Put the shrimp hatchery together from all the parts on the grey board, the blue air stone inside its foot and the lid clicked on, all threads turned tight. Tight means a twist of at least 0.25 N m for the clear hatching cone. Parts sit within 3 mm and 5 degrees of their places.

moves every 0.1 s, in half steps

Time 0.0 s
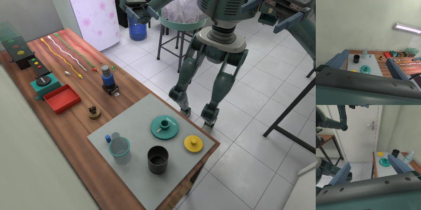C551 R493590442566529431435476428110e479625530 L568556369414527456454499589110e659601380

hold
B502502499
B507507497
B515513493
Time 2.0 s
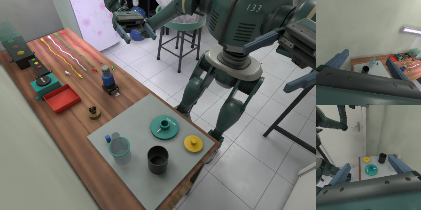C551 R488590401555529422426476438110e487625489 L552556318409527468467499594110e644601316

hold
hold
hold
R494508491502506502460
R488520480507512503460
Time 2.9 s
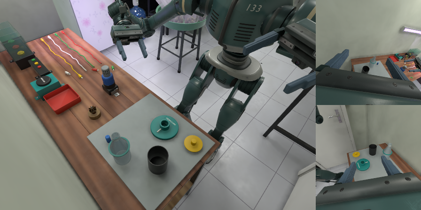C551 R482601389536542416413481454073e486624489 L552556318409527468467499594110e644601316

R449586418531554500500e490504459
R450586420530556498500e491508443
R448588421532556496500e494514426
R450584422529556494500
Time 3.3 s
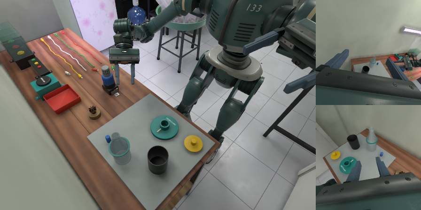C551 R470621370501562422401490491043e484626478 L552556318409527468467499594110e644601316

R450584422529558490500
R453584424528558488500
R455584425528558486500
R457584427528558486500
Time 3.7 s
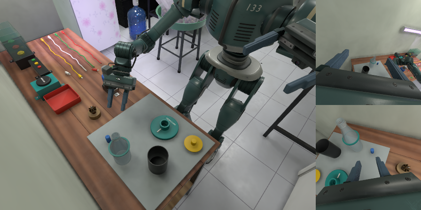C551 R461639354479577440405497530043e486628457 L552556318409527468467499594110e644601316

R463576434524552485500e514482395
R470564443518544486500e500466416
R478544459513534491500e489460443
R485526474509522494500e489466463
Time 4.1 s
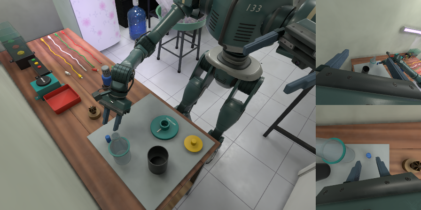C551 R455650344471586457417499555043e487622439 L552556318409527468467499594110e644601316

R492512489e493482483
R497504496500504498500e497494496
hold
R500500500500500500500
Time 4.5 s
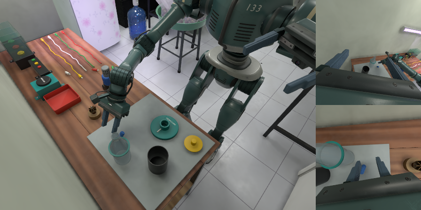C551 R454651343471586459418500558043e486620437 L552556318409527468467499594110e644601316

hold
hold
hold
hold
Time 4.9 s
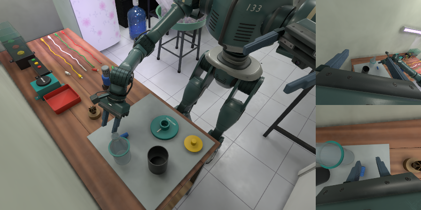C551 R454651343471586459418500557043e486620437 L552556318409527468467499594110e644601316

R504500501503492506500e491492504
R506500501508478511500e481482508
R511500504518458521500
R516502507526440530500
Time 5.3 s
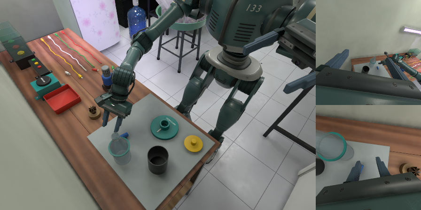C551 R456652343470587460409486538043e483617438 L552556318409527468467499594110e644601316

R524502508534422538500
R526502507541412541500
R528502507543408541500
R528504509544406538500
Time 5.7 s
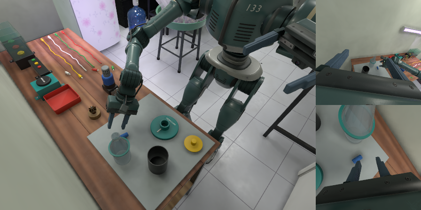C551 R462652345467588465414457472043e479611439 L552556318409527468467499594110e644601316

R527504511544406538500
R526502509544404536500
R528502507545404534500
R528502507545404532500
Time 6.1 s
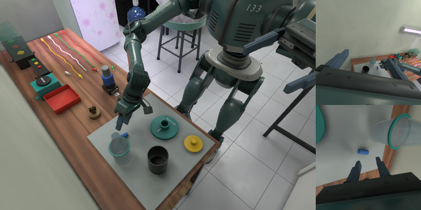C551 R467653347466589470467459415043e476605438 L552556318409527468467499594110e644601316

R530502508547404532500
R526502509547406530500
R526502507541412525500
R522502506536424519500
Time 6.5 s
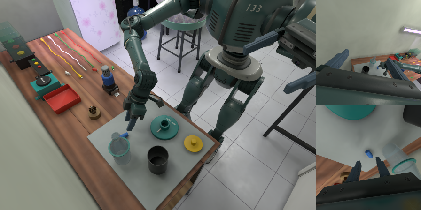C551 R473654349465590475534488407043e475598435 L552556318409527468467499594110e644601316

R515502505527446515500e500490492
R511500502516466509500
R506500501507484503500
R500498500502496502500
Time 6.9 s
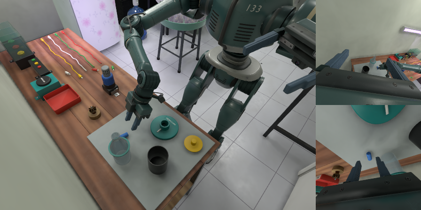C551 R475654349465591477554500416043e474596434 L552556318409527468467499594110e644601316

R500500500
hold
hold
R500504500
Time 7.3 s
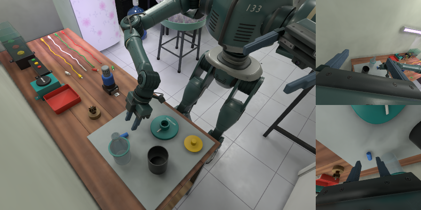C551 R475654349464591477554500416043e475596434 L552556318409527468467499594110e644601316

R498508498
R497514496500502500500
R497520496
R495528495500502500500
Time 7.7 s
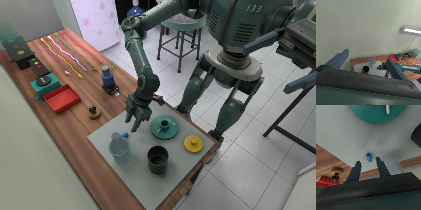C551 R474657348464591478553500415043e475597433 L552556318409527468467499594110e644601316

R491534494500502500500
R488538492
R488536492
R488530492
